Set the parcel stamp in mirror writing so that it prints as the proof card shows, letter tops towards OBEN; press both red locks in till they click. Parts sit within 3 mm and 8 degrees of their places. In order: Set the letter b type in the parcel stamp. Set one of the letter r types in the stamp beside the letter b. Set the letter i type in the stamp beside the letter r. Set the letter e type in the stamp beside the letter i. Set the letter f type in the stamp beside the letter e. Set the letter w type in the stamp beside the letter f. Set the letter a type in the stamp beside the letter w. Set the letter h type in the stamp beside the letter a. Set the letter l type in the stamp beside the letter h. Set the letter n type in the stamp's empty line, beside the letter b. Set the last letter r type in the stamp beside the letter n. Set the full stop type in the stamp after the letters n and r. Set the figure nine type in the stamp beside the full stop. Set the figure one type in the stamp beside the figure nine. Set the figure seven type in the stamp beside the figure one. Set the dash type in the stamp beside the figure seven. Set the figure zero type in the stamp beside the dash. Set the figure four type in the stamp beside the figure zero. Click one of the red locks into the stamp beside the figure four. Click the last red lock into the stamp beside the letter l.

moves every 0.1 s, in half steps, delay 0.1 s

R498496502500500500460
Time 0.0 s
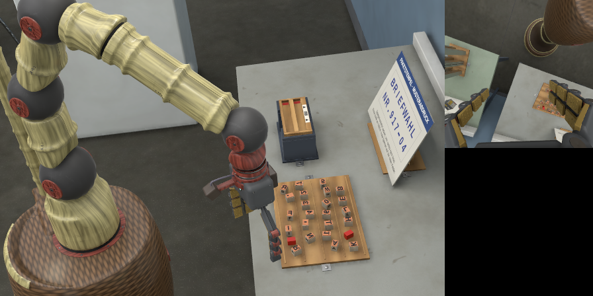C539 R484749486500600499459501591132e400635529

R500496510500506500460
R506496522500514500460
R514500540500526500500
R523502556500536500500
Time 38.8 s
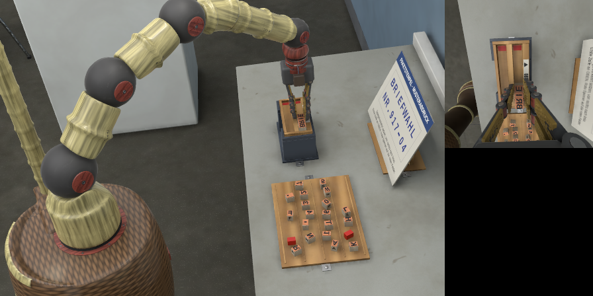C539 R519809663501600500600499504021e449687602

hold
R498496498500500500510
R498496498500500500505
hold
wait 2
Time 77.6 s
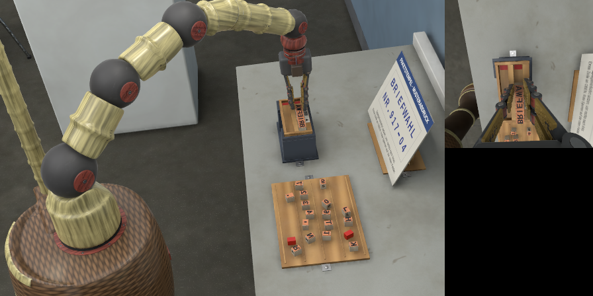C539 R518809674500600500600500504026e449694609

hold
R498488498
R499474496
R502464482
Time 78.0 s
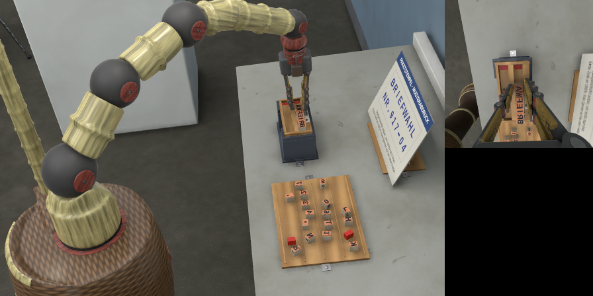C539 R518807674501600500600499504026e448693608

R507462457
R513472427500502500500
R522478404
R523488386
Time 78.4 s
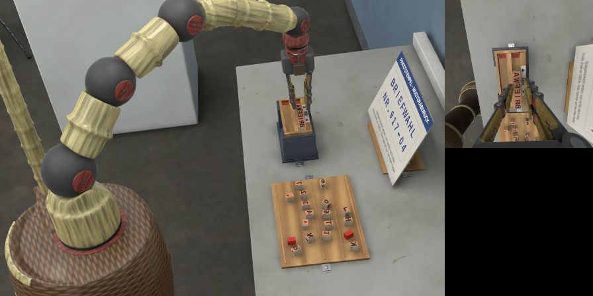C539 R521802662501600500600499503026e448685601

R526496373
R527502367
R527508367500502500500
R527512367
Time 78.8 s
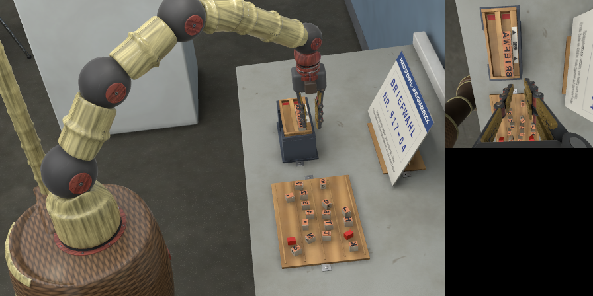C539 R527803636501600501600499502026e451678587

R527514367
R527518367
R527522369
R527526371498502500500
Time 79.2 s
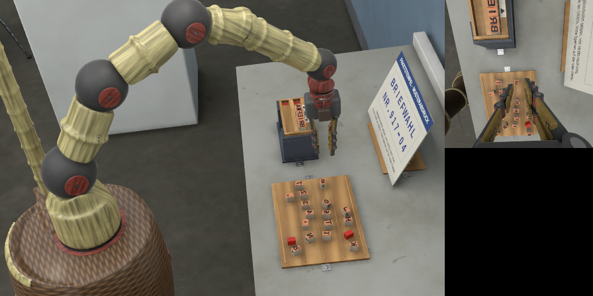C539 R533807610501600501600499502026e455676575

R527530371
R527532377
R523536388
R517538406
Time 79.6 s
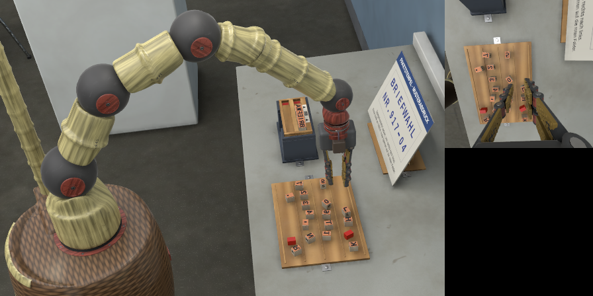C539 R539814585500600501600500501026e460678563

R513538425498502500500
R511534447
R507530467
R504522482
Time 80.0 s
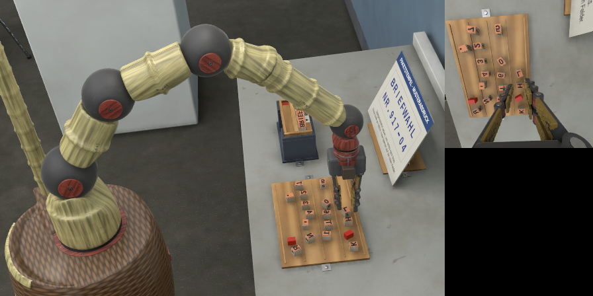C539 R542822573500600500600500500026e464683557

R498516491
R496508497
hold
hold
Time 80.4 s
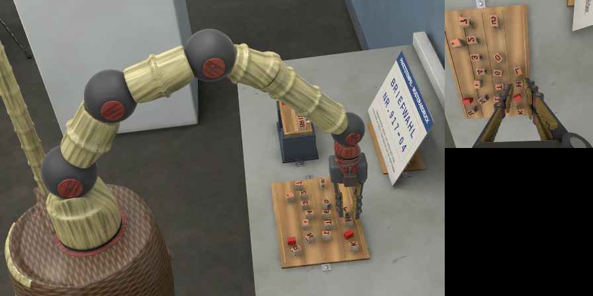C539 R542825572500600500600500500026e465684557

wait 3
R498498502
R497498504
hold
hold
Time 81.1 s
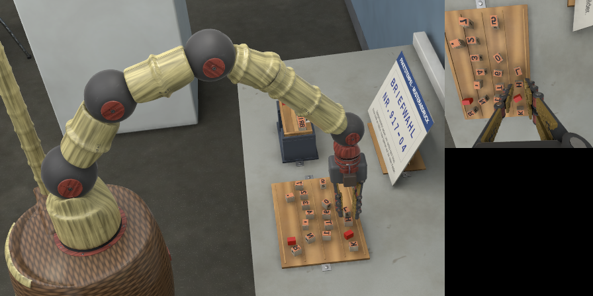C539 R542825572501600500600499500026e465684557

hold
R498508498
R498520498
R498526498
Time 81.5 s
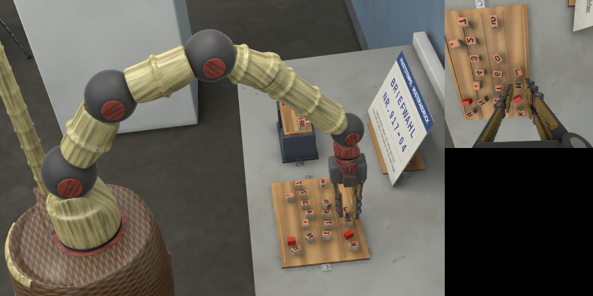C539 R542827572500600500600500500026e466686558

R498520500
R498510500
R498504500
hold
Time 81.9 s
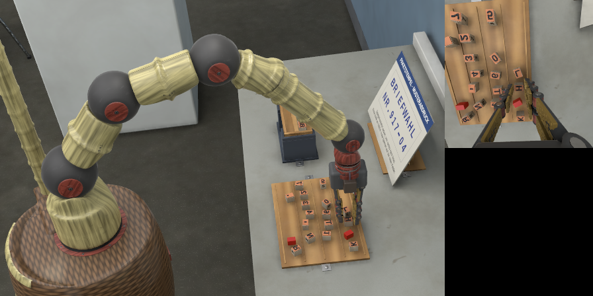C539 R542831572500600500600500500026e467688558

Re511502504
hold
hold
hold
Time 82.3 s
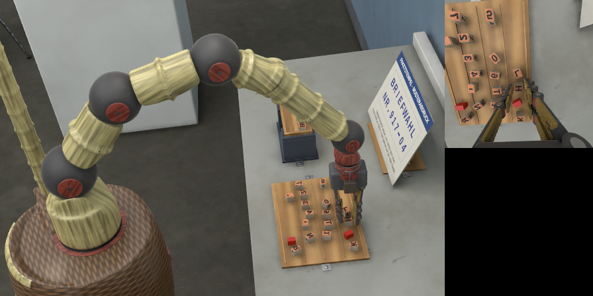C539 R542831572501600500600499500026e468688558

R496496499500500500489
hold
hold
hold
hold
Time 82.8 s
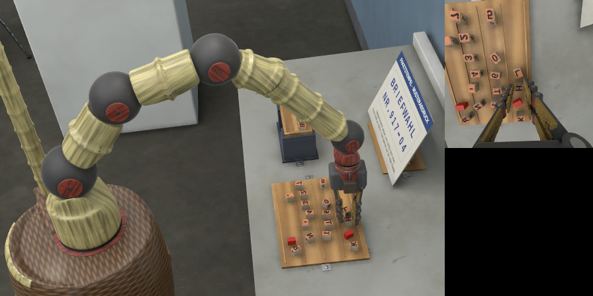C539 R542831572500600500600500500022e468688558

hold
hold
R498498500500500500492
R498490500
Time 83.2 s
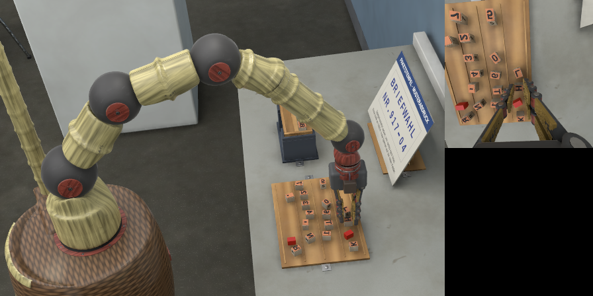C539 R542831572500600500600500500021e468688558

R498476500
R497458505
R495444515
R490436539
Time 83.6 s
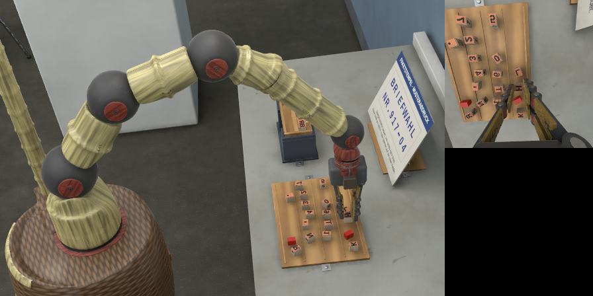C539 R541824573501600500600499500021e465683558

R484434566500498500500
R479438590
R476442607
R474448617
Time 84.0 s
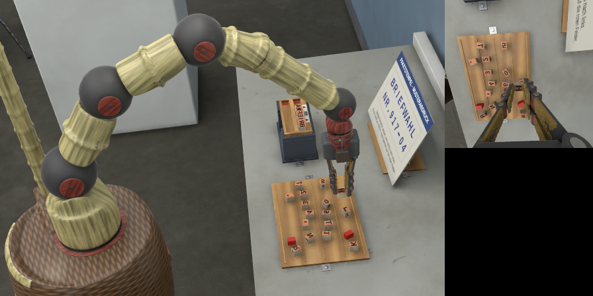C539 R538812590501600499600499501021e459677566

R473454621
R471458621
R471462621502498500500
R473464621
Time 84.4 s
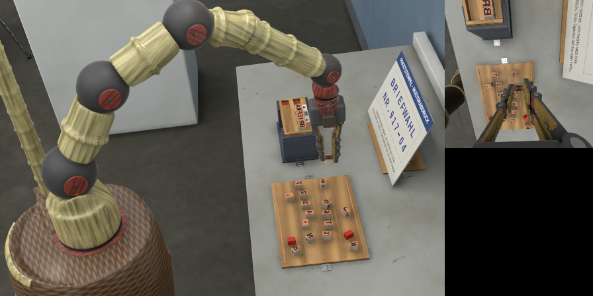C539 R532804615501600499600499501021e454674577

R473468621
R473472621
R471476623
R471478623502498500500
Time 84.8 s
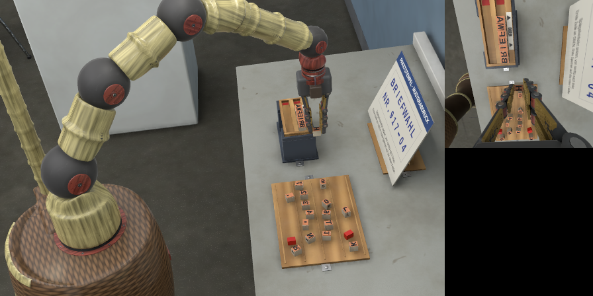C539 R527799640501600499600499502021e450677589

R472480625
R473488619
R475494609
R477502591
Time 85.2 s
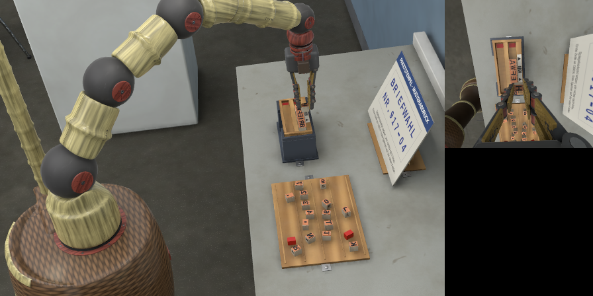C539 R521797665501600499600499503021e448684602

R480506576
R484512556
R490516537502498498500
R494518519
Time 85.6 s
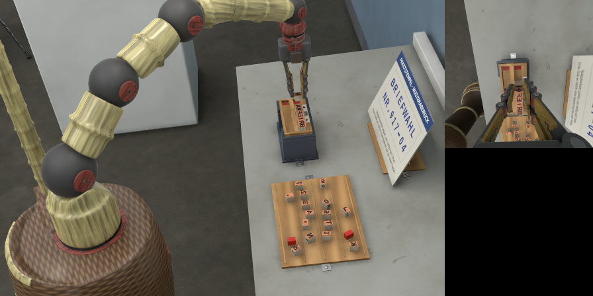C539 R518800678501600500600499503021e447691609

R498512508
R498506500
R498500498
hold
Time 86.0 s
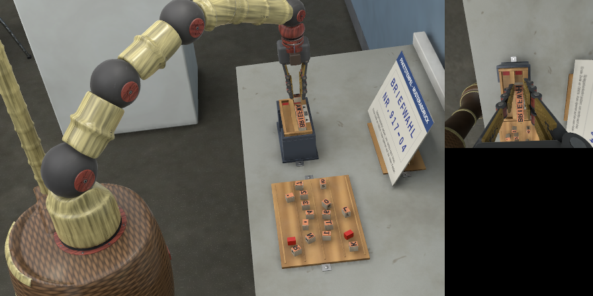C539 R518802680501600500600499504021e447693610

hold
hold
hold
R499496494
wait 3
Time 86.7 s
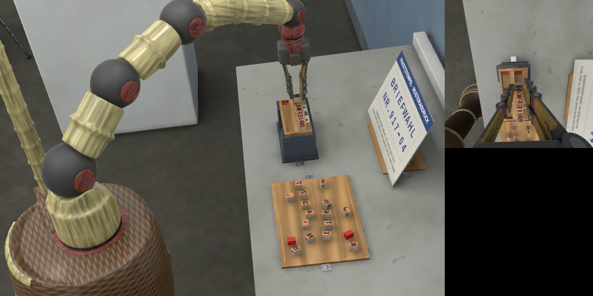C539 R518802679501600500600499504021e447693610

R499508494
R499520494
R497526493
R499522496
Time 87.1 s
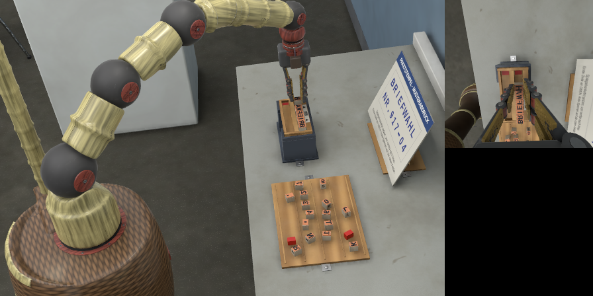C539 R518806679501600500600499504021e448695610

R499516496
R497510493
hold
hold
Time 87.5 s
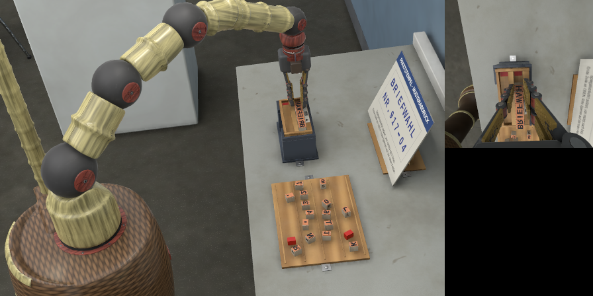C539 R518809679501600500600499504021e448695610

hold
hold
R498498498500500502510
R498498498500500500505
hold
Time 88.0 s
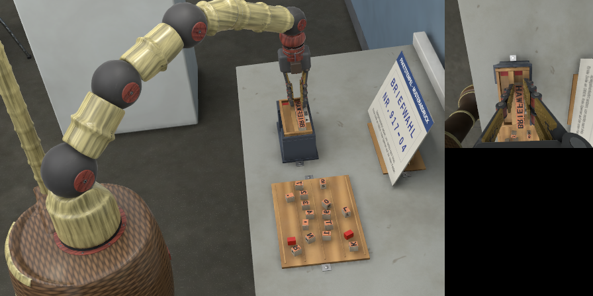C539 R518809678501600500600499504021e449696611

hold
hold
hold
hold
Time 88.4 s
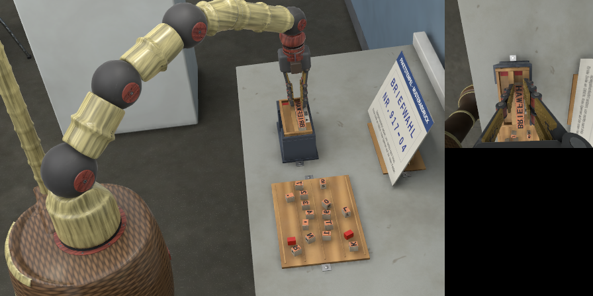C539 R518809679501600500600499504021e448696611

hold
R499486496
R499474496
R502462482500492500500
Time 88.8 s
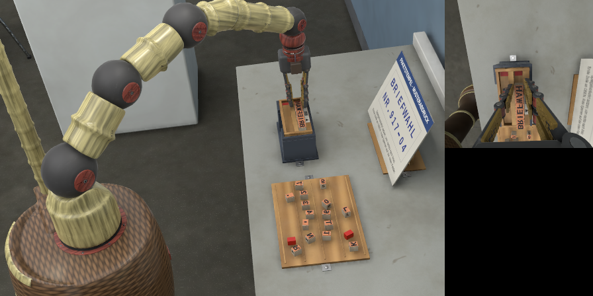C539 R518808678501600500600499504026e448695610

R506460460500480500500
R514464433500466500500
R521474410502454502500
R525484391500446502500
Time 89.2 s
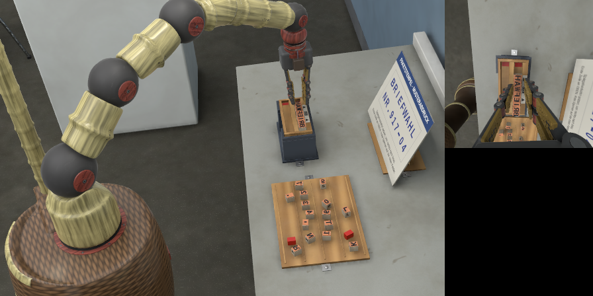C539 R520801670501600500598499520026e448686603

R527496377500444502500
R528502373500444500500
R529508371500444500500
R528512373498442500500
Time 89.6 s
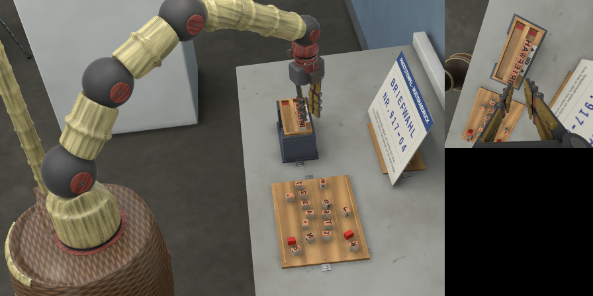C539 R526802645500600501583499556026e451679590

R528516373498442500500
R526520373498442500500
R528524373498444500500
R528528375498444500500
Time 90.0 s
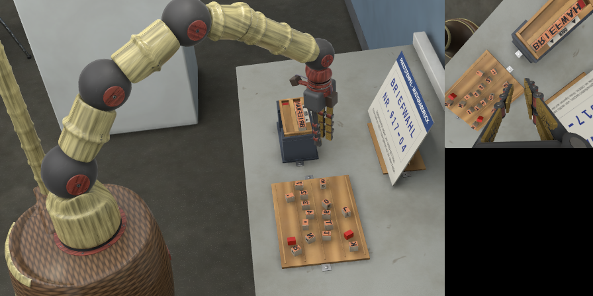C539 R532806620500600501554499584026e455677578

R528534375500442500500
R526536383500442500500
R522538392498444498500
R518540412498444498500
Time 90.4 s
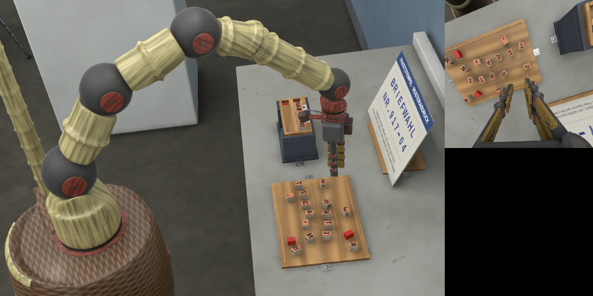C539 R538813596500600501516499599026e460679567

R513538429498442498500
R510536451498448500500
R505532468498458500500
R501524484500472500500
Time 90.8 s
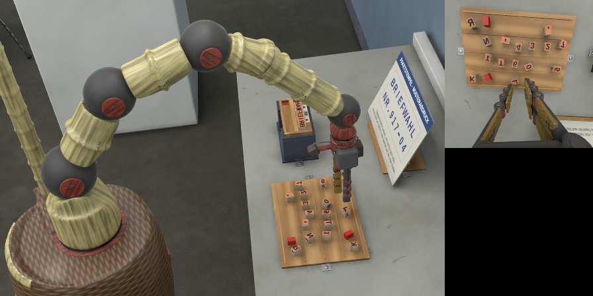C539 R541822582500600500479500598026e465684562

R500514492500486498500
R499506496
hold
hold
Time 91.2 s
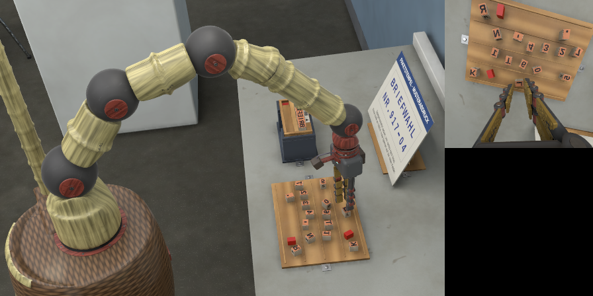C539 R542825581501600500470500595026e465685562

hold
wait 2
R498498502
R497498504
hold
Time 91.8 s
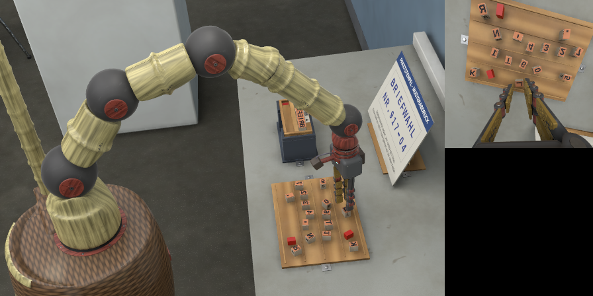C539 R542825581501600500470500595026e465685562

hold
hold
R498506498
R498518498500498500500
R498524498
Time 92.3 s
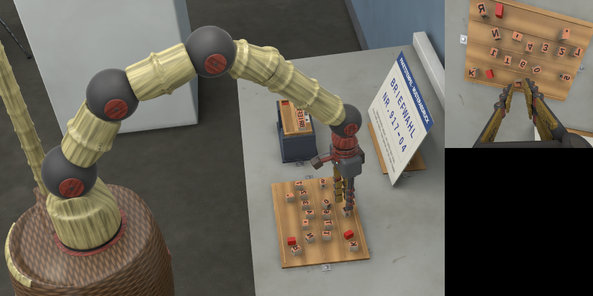C539 R542826581501600500470500595026e466687562

R500520500
R498512500
R496506499
hold
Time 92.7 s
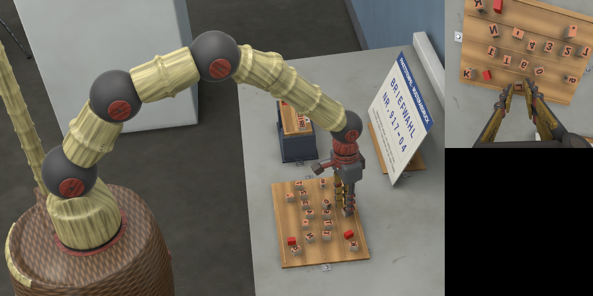C539 R542831581500600500469500595026e467689562

hold
hold
R498496500500500500489
hold
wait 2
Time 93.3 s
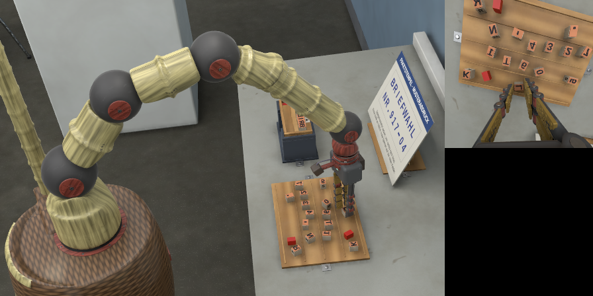C539 R542831581501600500469500595026e467689563

hold
hold
hold
hold
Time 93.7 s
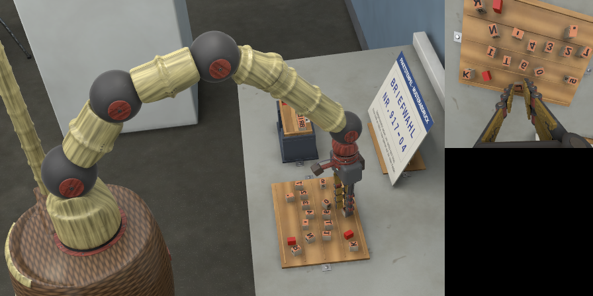C539 R542831581501600500469500595022e467689563

R498496498500500500492
hold
R498494500
R498484500
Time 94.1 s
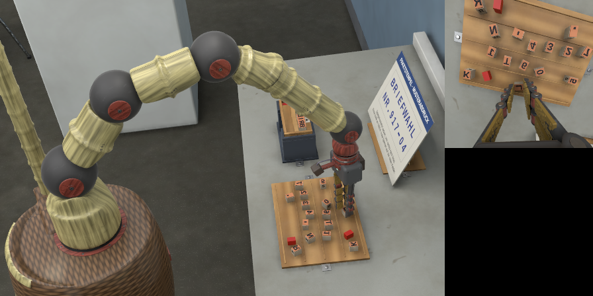C539 R542831581500600500469500595021e467689562

R498470502
R496450509
R494440521
R488434547500492500500
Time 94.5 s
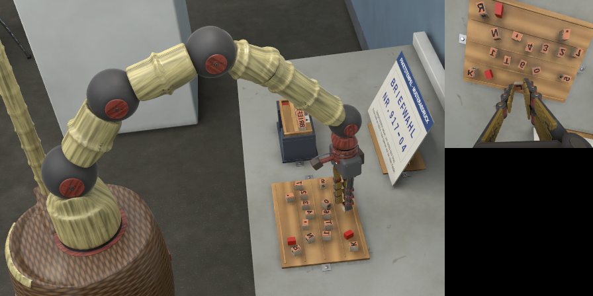C539 R542823583501600500469500595021e464683563

R481436572500482502500
R476438595500470500500
R476442607500464500500
R472446615500460500500
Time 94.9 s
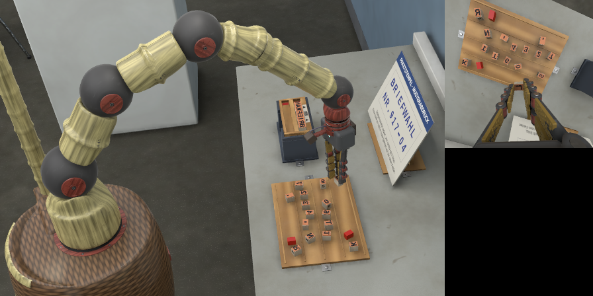C539 R537811600501600500452501588021e458678571

R472450617500460502500
R472456617502460502500
R472460617502460500500
R472466617502460500500
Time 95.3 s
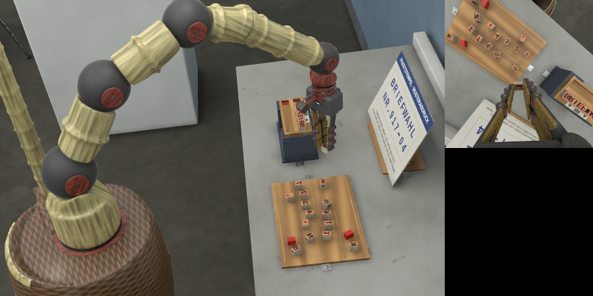C539 R532802625500600499430501571021e453676582

R472466617502460500500
R472472617502460500500
R471474619502460500500
R471480621502460500500
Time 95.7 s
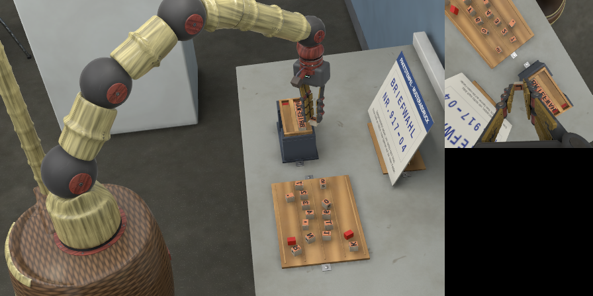C539 R526797649500600499412501548021e450680594

R471484619502460500500
R473492611502460498500
R475500599502460498500
R480510579502462500500
